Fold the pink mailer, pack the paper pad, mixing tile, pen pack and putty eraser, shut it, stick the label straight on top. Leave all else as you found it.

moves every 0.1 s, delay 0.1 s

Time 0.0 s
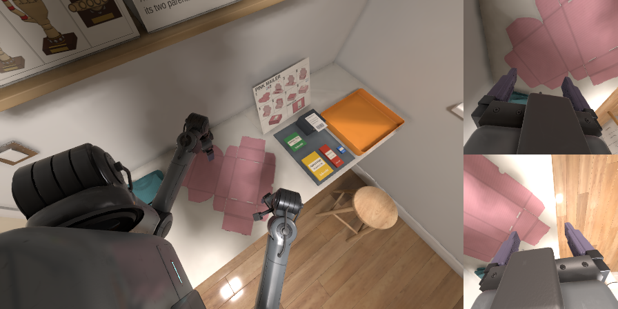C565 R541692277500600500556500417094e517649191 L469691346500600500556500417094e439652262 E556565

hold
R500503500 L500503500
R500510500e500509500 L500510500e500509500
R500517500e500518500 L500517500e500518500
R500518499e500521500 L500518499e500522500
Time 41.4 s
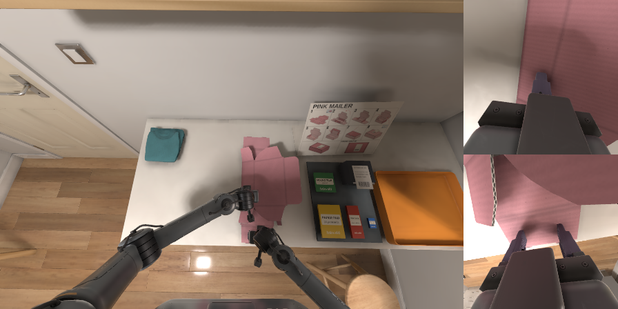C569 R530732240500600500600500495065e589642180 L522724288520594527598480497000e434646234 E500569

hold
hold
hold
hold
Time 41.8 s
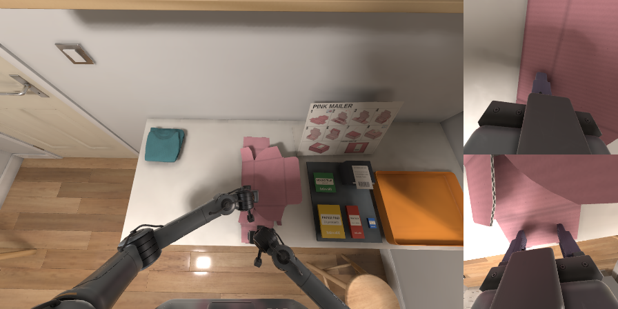C569 R530732240500600500600500495065e589642180 L522724288520594527598480497000e434646234 E500569

hold
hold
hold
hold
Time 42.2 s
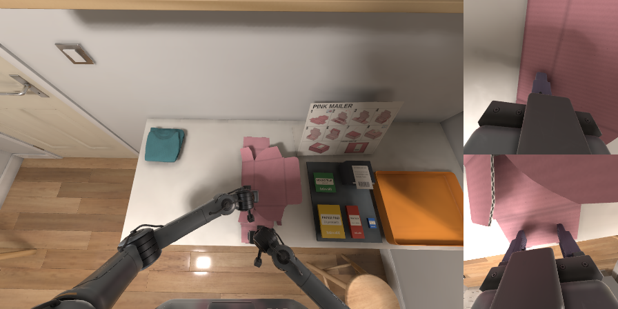C569 R530732240500600500600500495065e589642180 L522724288520594527598480497000e434646234 E500569

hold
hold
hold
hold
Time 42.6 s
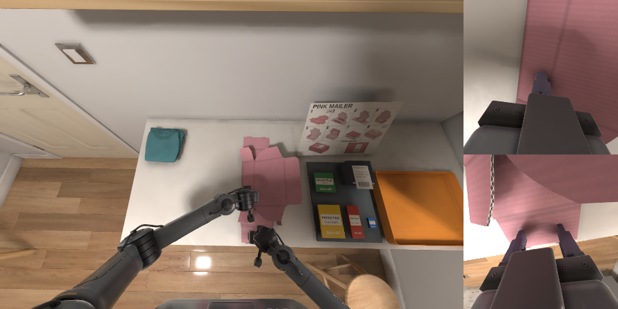C569 R530732240500600500600500495065e589642180 L522724288520594527598480497000e434646234 E500569

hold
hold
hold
L502505498
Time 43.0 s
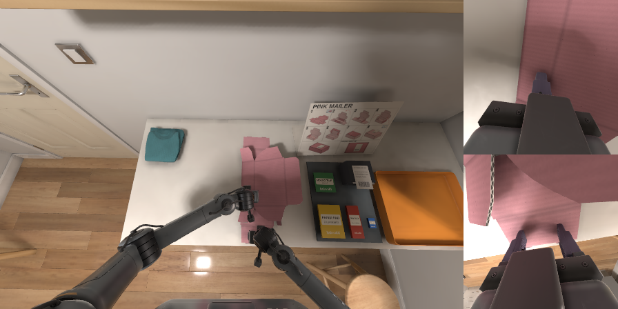C569 R530732240500600500600500495065e589642180 L522724288520594527598480497000e434646234 E500569

hold
hold
hold
hold
hold
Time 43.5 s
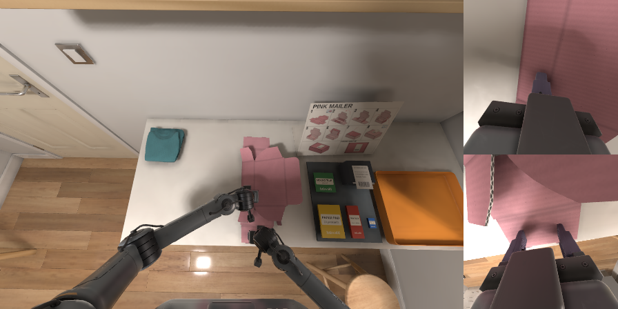C569 R530732240500600500600500495065e589642180 L522724288520594527598480497000e434646234 E500569

hold
hold
hold
hold
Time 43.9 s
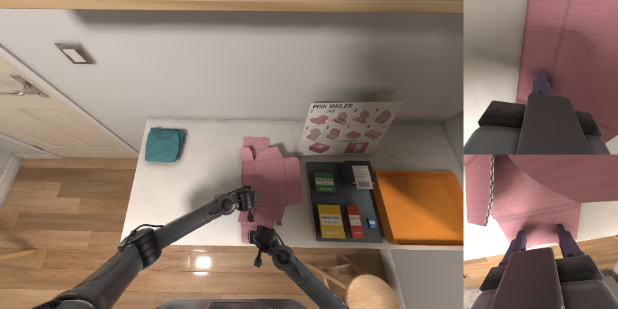C569 R530732240500600500600500495065e589642180 L522724288520594527598480497000e434646234 E500569

hold
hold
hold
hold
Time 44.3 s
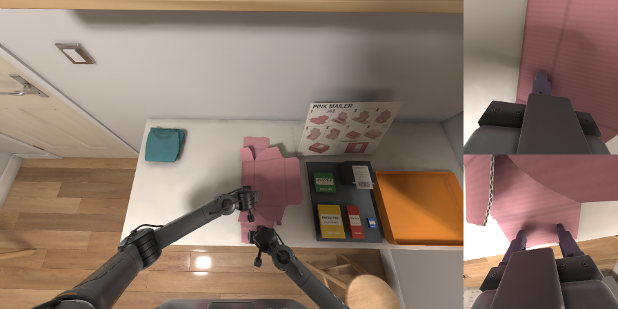C569 R530732240500600500600500495065e589642180 L522724288520594527598480497000e434646234 E500569

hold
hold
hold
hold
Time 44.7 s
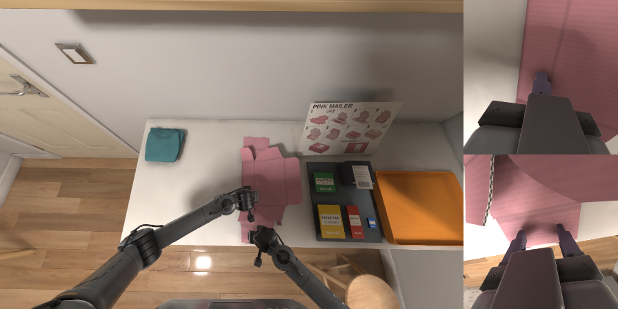C569 R530732240500600500600500495065e589642180 L523724288520594527598480497000e434646234 E500569

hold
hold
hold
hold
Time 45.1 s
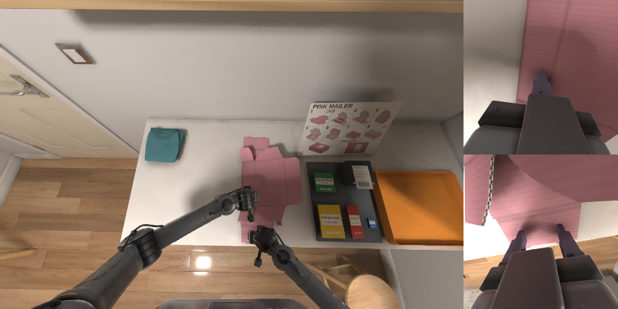C569 R530732240500600500600500495065e589642180 L523724288520594527598480497000e434646234 E500569

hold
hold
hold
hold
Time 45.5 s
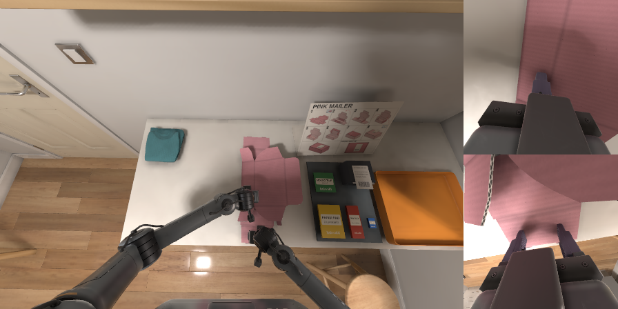C569 R530732240500600500600500495065e589642180 L523724288520594527598480497000e434646234 E500569

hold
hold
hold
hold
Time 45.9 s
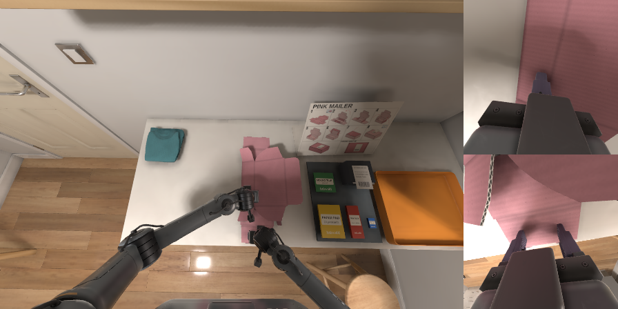C569 R530732240500600500600500495065e589642180 L523724288520594527598480497000e435646234 E500569

L501503498
L498498498500499498500
L494493498500499495500e484500497
L490490498501500491500
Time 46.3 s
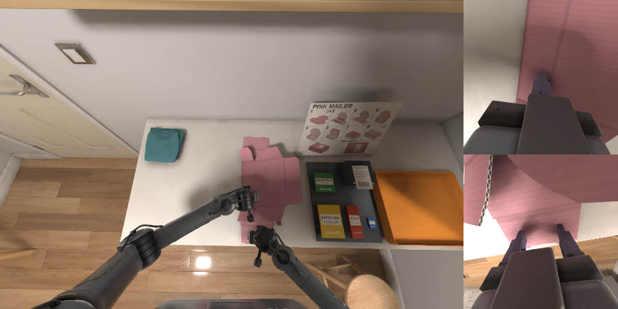C569 R530732240500600500600500495065e589642180 L522723288522594527597478498000e431646234 E500569

L487489499501499489500
L484490500501499488500
L480491500501499488500
L469493500501500492500
